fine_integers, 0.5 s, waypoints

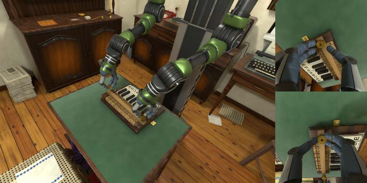R 500 -144 874, 0 0 -100, -100 -3 0, 15, tips 0 -16 145, 12 16 146, -12 16 146. L 502 126 876, 0 0 -100, 84 -54 0, 29, tips 0 23 146, 12 -22 147, -12 -22 146. Base. Camera 869 364 1397, -58 -47 -66, -70 71 11
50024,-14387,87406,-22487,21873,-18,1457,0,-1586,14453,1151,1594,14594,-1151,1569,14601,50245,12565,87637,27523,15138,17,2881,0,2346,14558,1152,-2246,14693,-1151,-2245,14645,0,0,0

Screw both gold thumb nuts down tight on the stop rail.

50143,-14337,85872,-22538,21920,15,31,0,-386,14054,1151,539,14202,-1152,454,14182,50336,12628,86047,27525,15140,16,2874,0,2352,14553,1152,-2256,14688,-1152,-2216,14639,-3,3,-2
